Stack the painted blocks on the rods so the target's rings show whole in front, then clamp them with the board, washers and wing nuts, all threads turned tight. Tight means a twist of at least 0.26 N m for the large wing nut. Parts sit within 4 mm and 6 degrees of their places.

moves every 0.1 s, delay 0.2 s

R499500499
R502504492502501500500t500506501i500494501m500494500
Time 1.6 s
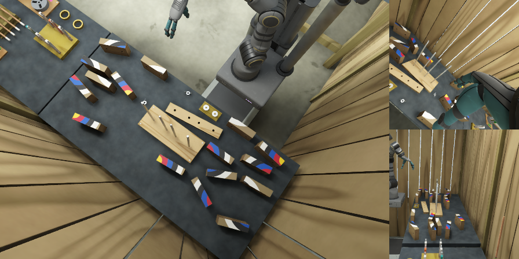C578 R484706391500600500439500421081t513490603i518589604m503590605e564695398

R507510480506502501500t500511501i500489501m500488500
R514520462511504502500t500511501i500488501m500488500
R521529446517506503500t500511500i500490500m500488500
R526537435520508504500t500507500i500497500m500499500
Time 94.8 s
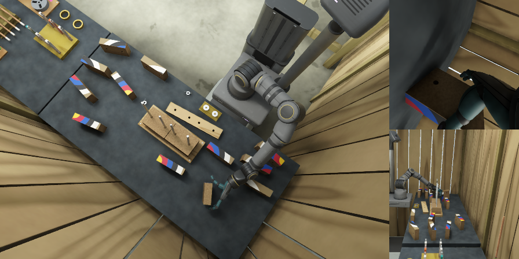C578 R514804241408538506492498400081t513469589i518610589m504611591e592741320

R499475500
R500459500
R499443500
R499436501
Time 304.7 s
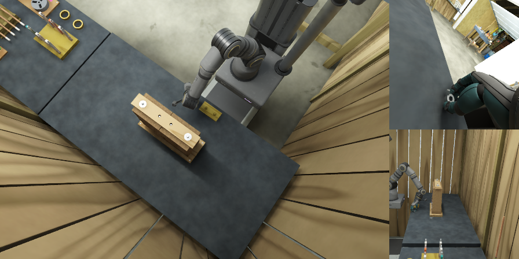C578 R489819367500600500498500600014t513524605i518551606m504550606e526711376

R499492499500499500500t502517494i499492496m500496497
R499482496499495499500t502519494i499490496m500495497
R500461488498485498500i499489496m500494497
R500444480498473496500t501516495
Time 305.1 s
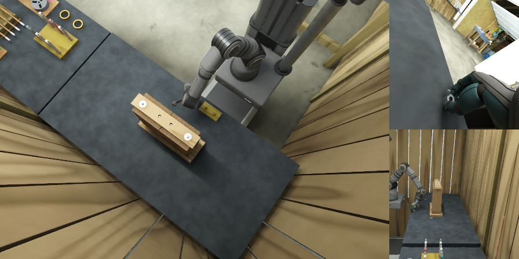C578 R489818367500600500497500600012t513525604i518550605m503549606e527710377

R500432472497462495500i500488496
R501430467498456495500
R501431463498454495500
R501433461498453496500
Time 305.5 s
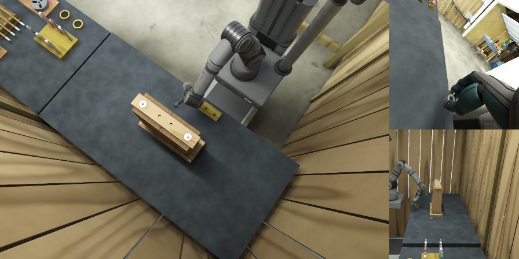C578 R489799360505600497464504593011t513526604i518550605m503549605e541702382

R501433459499453497500
R502433458499453498500
R502431457499453498500
R502431456499453499500
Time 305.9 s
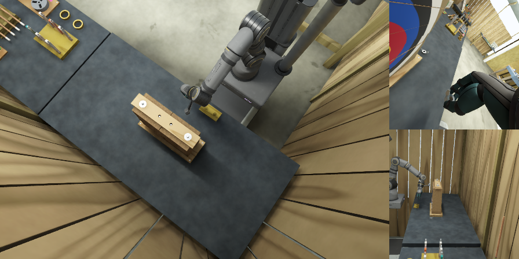C578 R490781349509600499428507569011t513526604i519550605m503549605e554699387

R501431455499452499500
R500433454499452500500
R499437454499452500500
R499441453498452500500
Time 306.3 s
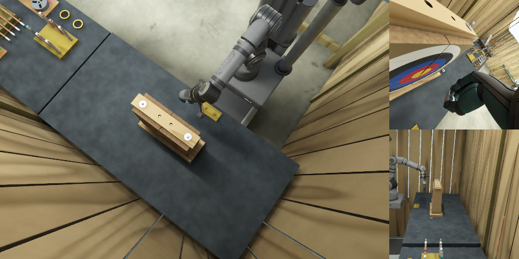C578 R491760336510599503404509526011t513526604i519550605m503549605e561698390

R498448452498453500500
R498455451497453501500
R499463451496453501500
R500471452495452502500
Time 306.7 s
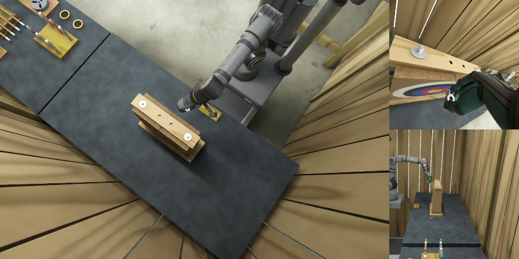C578 R490742321508600506404509475011t513526604i519550605m503549605e558698389

R501480452495452502500
R502489454494454503500
R502499461495461503500
R502507470495469503500
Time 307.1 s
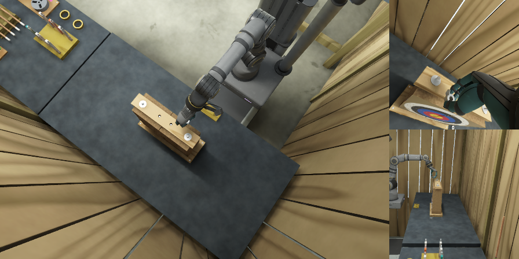C578 R491733306504600504428506431011t513526604i519550605m503549605e551699385

R501508482497481502500
R500506491498490501500
hold
hold
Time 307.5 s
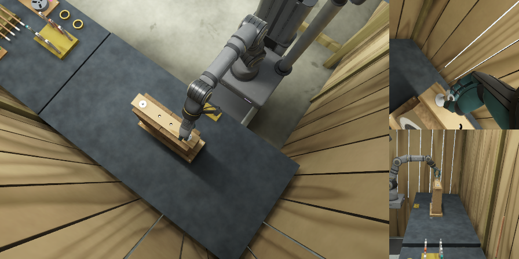C578 R491734296500600501453500412011t513526604i519550605m503549605e547701382

hold
hold
R500502499
R500504499
R500505499
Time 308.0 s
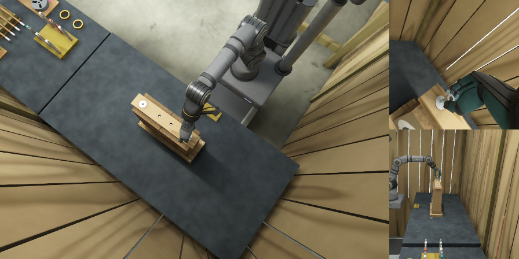C578 R491735296500600500455500411011t513526604i519550605m503549605e547701382

R500505499
Rt500517495
hold
R499500500
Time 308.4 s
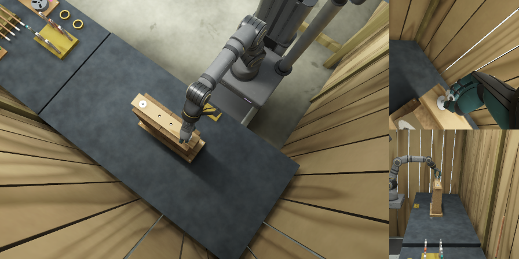C578 R491736296500600500455500411011t513526604i519550605m503549605e547701382

hold
hold
R499500500
R499501500
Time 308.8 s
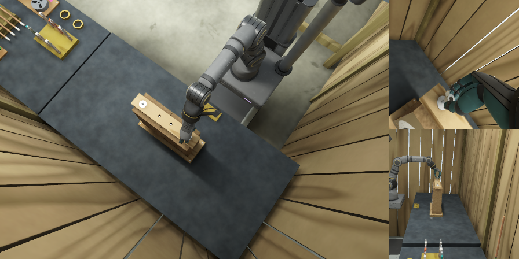C578 R491736296500600500455500411011t511525605i519549605m503549605e547701382

R499502500
R499503500t502517494
R499504500
R499505500
R499506500
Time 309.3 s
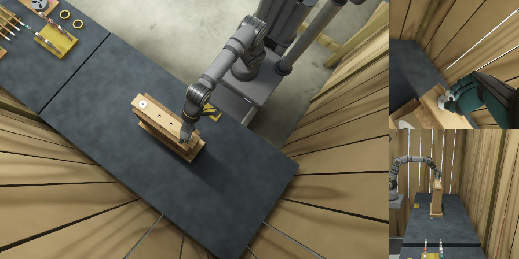C578 R491737296500600500455500411011t512526605i519549605m503549605e547701382

R499506500
R499506500
R499506500500503500500
R499505500500519500500
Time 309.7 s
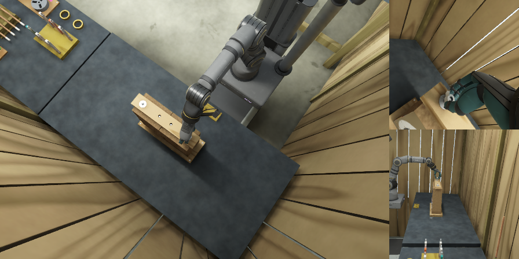C578 R491739296500600500455500411011t512525604i519549605m503549605e547701382

R499503500500538500500
R499501500500556500500t503517494
R498501500500566500500
R497500500500570500500e490510473
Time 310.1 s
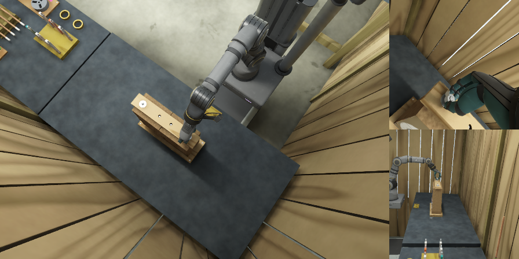C578 R491740296501600501431501428011t511526604i519549605m503549605e549700382

R497500501500569501500
R498500501500552502500
R498500501t505517495m501494498
R499500501500513501500
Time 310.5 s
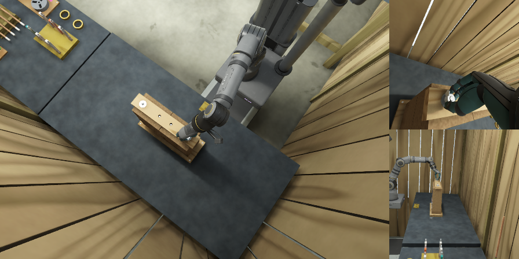C578 R491740296501600500401501490011t511525604i519549605m503549605e546703373

hold
hold
hold
R501499501t503513496i498492497m500496498
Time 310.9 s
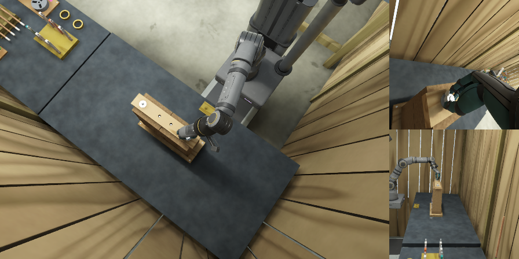C578 R491740296500600500400500501011t512525605i519549605m503549605e545705371

R502498502t501505499i499497499m500499499
R501497502t500499500i500501500m500501500
R499496501t500498500m500501500
R497497498t500497500i500500499m500501500
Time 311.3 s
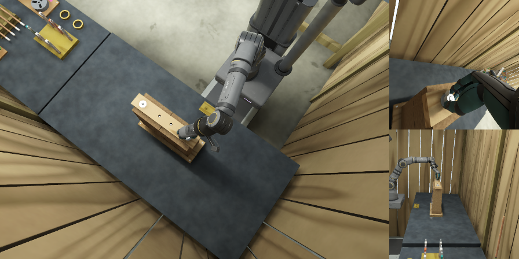C578 R491740296500600500400500501013t512525605i518551606m503550606e546704371

R495497495t500497500i500501500m500502500
R492498491t500495500i500506500m500507500
R488499488t500490500i500512500m500512500
R483499489t501486499i499514499m500514499
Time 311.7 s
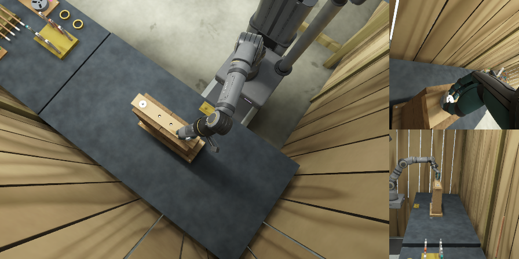C578 R490739295500600500400500501020t512520605i519553606m503553606e545705369

R480499491t501491500i499510500
R480499496t501497500m500505500
R481499501t500502500
R483500506
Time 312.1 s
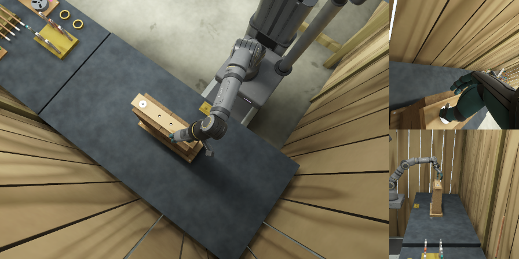C578 R485739292500600500400500501044t513510605i518566606m503566605e541709365

R484500511
R488500514t500504500
R492500517t499505500
R497500518
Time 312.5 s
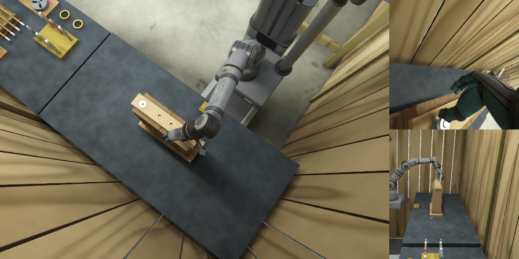C578 R480739294500600500400500501045t515509605i518567606m503566606e540709365

R502500518t497505500
R507500516t496504500
R512500514t495503500
R515500509
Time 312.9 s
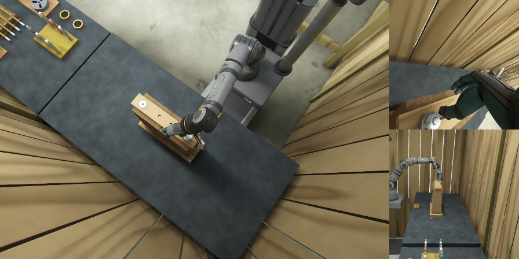C578 R481739299500600500400500501039t515515605i518567606m503566606e542706370

R517500504t496499500
R517500498t498497500
R516500493t499495500
R513500489
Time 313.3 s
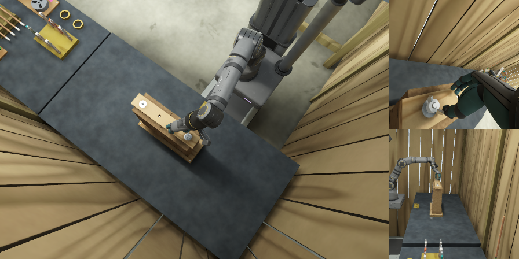C578 R485739301500600500400500501037t510517605i518567606m503566606e545704373

R510500485t501494500
R505500483t502494500
R500500483t503494500
R495500484
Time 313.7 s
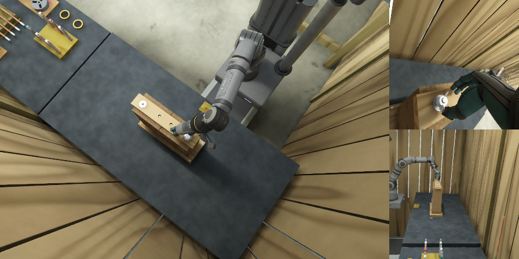C578 R489739297500600500400500501041t510513604i518567606m503566606e545705371

R490500485t503498500
R487500489t504498500
R484500493t505500500
R482500498
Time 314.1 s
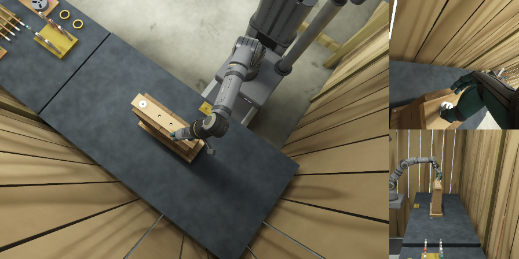C578 R487739293500600500400500501045t510509604i518567606m503566606e542708366

R482500503t506502500
R483500508t506504500
R485500512t505506500
R489500515t503508500
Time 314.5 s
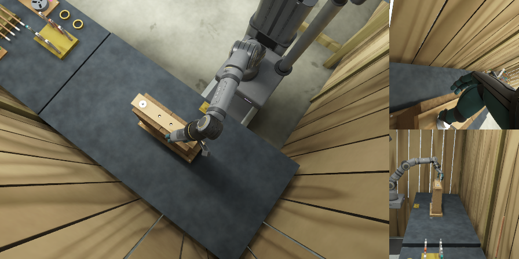C578 R482739292500600500400500501048t513506604i518567606m503566606e540709365

R493500518t500509500
R499500519t498509500
R504500519t496507500
R508500516t494507500
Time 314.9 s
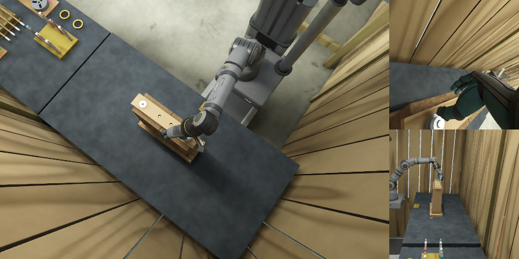C578 R480739297500600500400500501043t519511604i518567606m503566606e541707368

R512500513t493504500
R515500508t493501500
R517500502t494498500
R517500496t496496500
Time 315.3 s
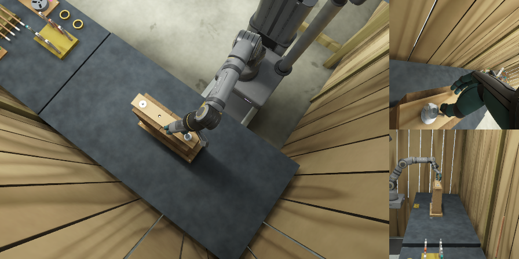C578 R483739301500600500400500501036t514518604i518567606m503566606e544704373

R515500491t498495500
R511500487t499494500
R507500484t500493500
R502500483t501493500
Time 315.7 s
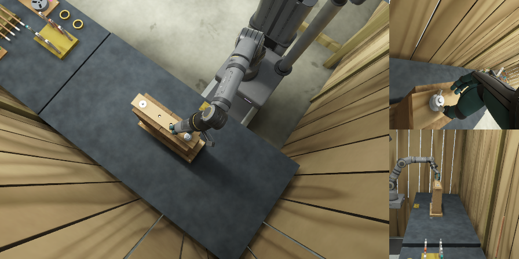C578 R488739299500600500400500501037t510517604i518567606m503566606e546704372

R498500483t502493500
R493500485t503495500
R488500487t504496500
R485500491t505498501
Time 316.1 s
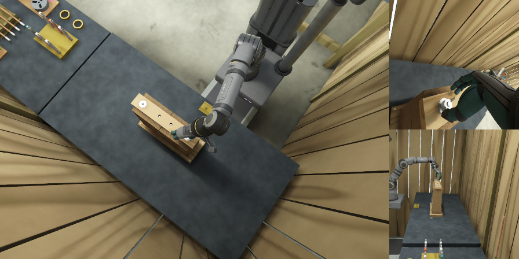C578 R488739294500600500400500501044t509510604i518567606m503566606e544706368

R483500495t506499501
R482500500t506501501
R483500505t507504500
R485500510t506506500
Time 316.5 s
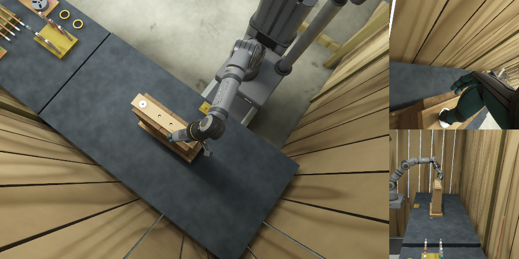C578 R484739292500600500400500501048t511506604i518567606m503566606e541709364

R487500514t505508500
R491500517t502509500
R496500518t499510500
R501500518
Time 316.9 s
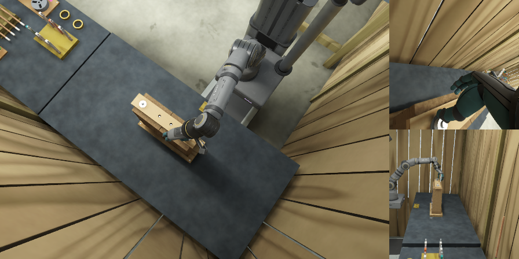C578 R480739295500600500400500501046t519508605i518567606m503566606e540708366

R506500517t495507499
R510500514t494505499
R514500511t493503499
R516500506t493500500
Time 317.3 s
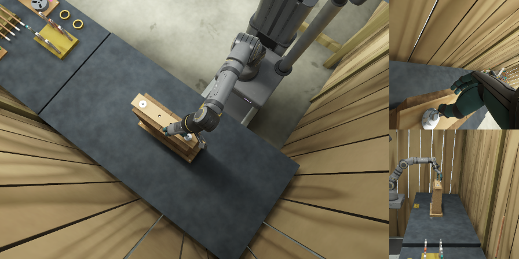C578 R481739299500600500400500501038t518516604i518567606m503566606e543705371

R516500500t493498500
R514501495t495495501
R510501492t497494501
Rt500493501e497502498
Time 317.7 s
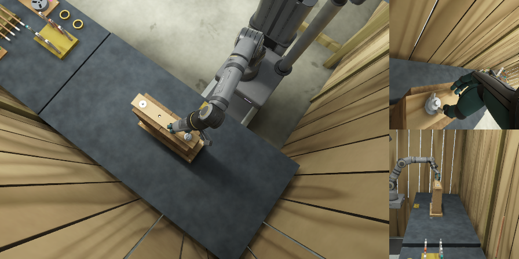C578 R486739300500600500400500501036t510518604i518567606m503566606e546704373

R503500496t501494501
R501500499t502494500
Rt503494500
Rt503494500
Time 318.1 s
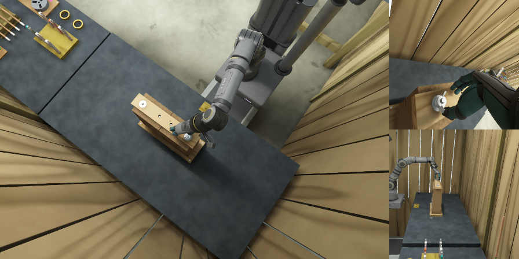C578 R488740299500600500400500501040t509514605i518567606m503566606e545704372

Rt503494500
hold
Rt502496500
Rt502496500
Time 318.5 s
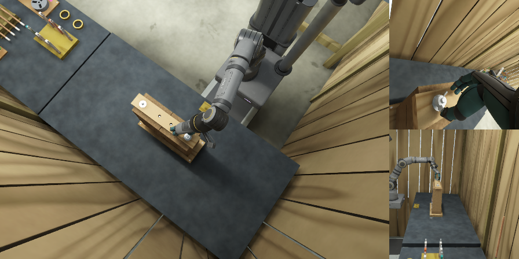C578 R488740299500600500400500501043t512511604i518567606m503566606e545704373

hold
Rt501499500
R499500498t501501500
R500501496
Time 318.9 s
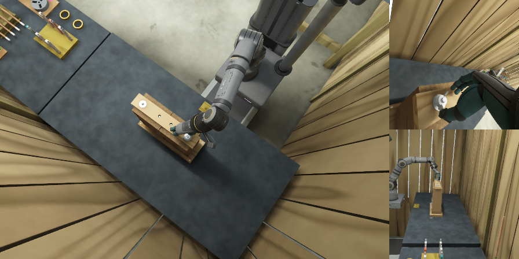C578 R488740299500600500400500501045t513509604i518567606m503566606e545704373

R501501494t501502500
R501502493
R500501494t501502500
Rt502502500
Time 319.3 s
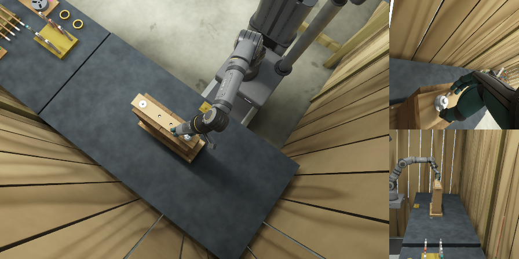C578 R488740298500600500400500501044t512510604i518567606m503566606e544705372

hold
hold
Rt502502501
R499500499
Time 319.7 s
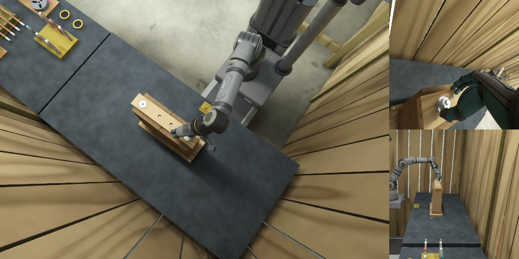C578 R488740297500600500400500501043t512511604i518567606m503566606e544705371

R499500497t503503501
R499500493t503503500
R498500490
R496500489
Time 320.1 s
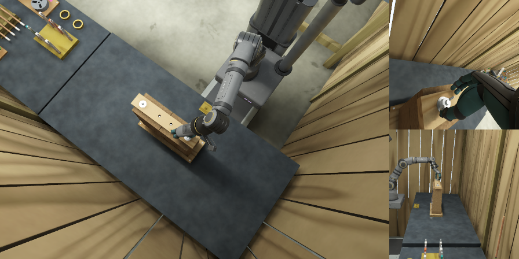C578 R488740296500600500400500501042t512512605i518567606m503566606e544705370

R493500491t502502499
R491500492
R490500494
R489500496t503502500
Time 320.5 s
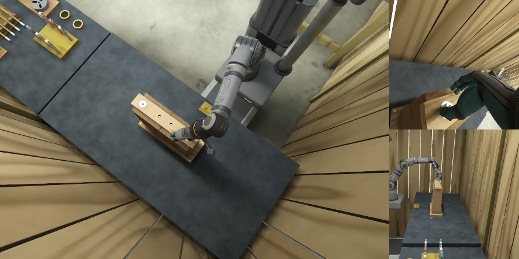C578 R487740293500600500400500501042t512512604i518567606m503566606e542707367

R491500498
R493500499t504503500
hold
hold
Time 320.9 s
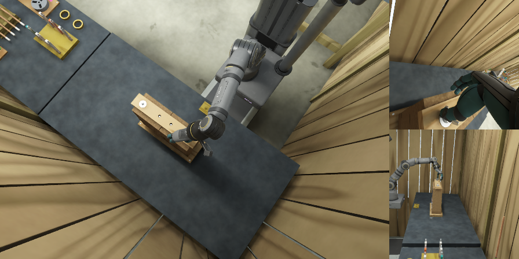C578 R485740292500600500400500501044t512510604i518567606m503566606e541709365

Rt503505500
hold
hold
R496500500
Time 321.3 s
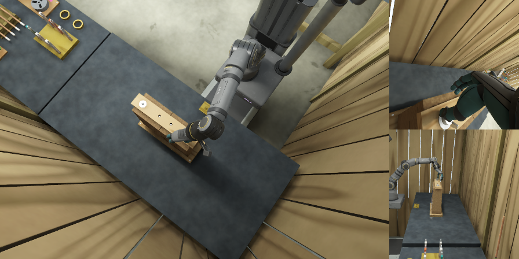C578 R484740292500600500400500501043t513511604i518567606m503566606e540709365

R493500500t502505500
R490500502
R488500504
R488500507
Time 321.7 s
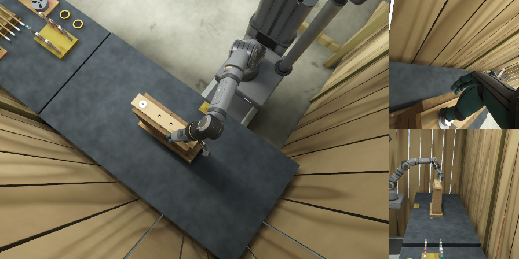C578 R483740292500600500400500501043t513511605i518567606m503566606e540709365

R489500509
R492499511
R495499512t500506500
R497500511t499506500
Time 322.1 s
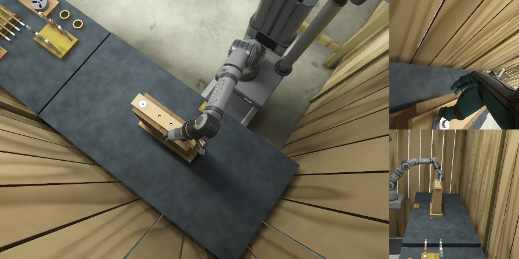C578 R481740294500600500400500501043t515511605i518567606m503566606e540709366

Rt498506499
Rt497505499
Rt496504499
Rt495503499
